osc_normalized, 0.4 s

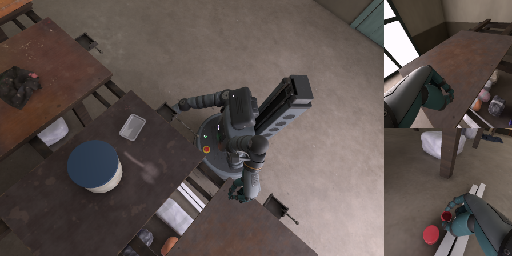R 631 -60 50, 24 39 -89, 82 -57 -4, 5, tips 14 40 124, 21 80 126, 5 40 64, -9 38 59, -21 38 55. L 220 396 797, 39 18 -91, 29 -95 -6, 0, tips 14 -39 123, 19 -49 125, 7 -43 68, -10 -41 61, -22 -40 55. Camera 497 487 1665, -16 -37 -91, -99 7 15

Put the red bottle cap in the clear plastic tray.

[-0.001, -0.003, 0.092, 0.000, 0.000, 0.000, 1.00, 0.000, 0.000, 0.000, 0.000, 0.000, 0.000, 0.000, 0.000, 0.000, 0.000, 0.000, 0.000, 0.000, 0.000, 0.000, 0.000, 0.000, 0.000, 0.000, 0.000, 0.000, 1.00, 0.000, 0.000, 0.000, 0.000, 0.000, 0.000, 0.000, 0.000, 0.000, 0.000, 0.000, 0.000, 0.000, 0.000, 0.000]
